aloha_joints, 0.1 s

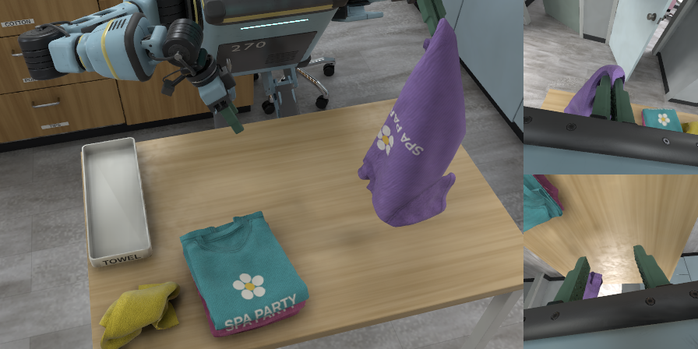R joints 138 58 -83 125 108 -75 -21, 439 -158 992, 16 42 -89, -99 3 -16, 60. L joints 154 35 -74 98 -117 89 59, 602 167 1276, 91 -1 -42, -1 -100 0, 4. Torso joints 318. Base. Camera 1325 -328 1828, -64 17 -75, 24 97 1
[2.694, 0.610, -1.294, 1.712, -2.048, 1.553, 1.036, 0.03, 2.404, 1.005, -1.442, 2.178, 1.885, -1.301, -0.363, 0.54, 0.318, 0.000, 0.000, 0.000]

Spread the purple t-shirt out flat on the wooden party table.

[2.694, 0.610, -1.293, 1.713, -2.049, 1.553, 1.037, 0.02, 2.404, 1.005, -1.442, 2.179, 1.885, -1.301, -0.363, 0.54, 0.318, 0.000, 0.000, 0.000]
